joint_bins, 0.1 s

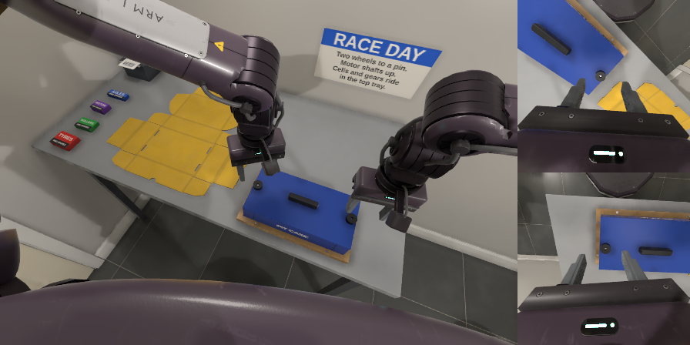R joints 112 54 -113 131 -78 6 173, 360 -198 174, 0 0 -100, 13 99 0, 60. L joints 123 15 -127 110 -54 21 -159, 428 50 174, 0 0 -100, -33 94 0, 60. Torso joints 730. Base. Head 7 57. Camera 125 7 648, 54 7 -84, 12 -99 0

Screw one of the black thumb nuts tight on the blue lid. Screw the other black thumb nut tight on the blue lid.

done
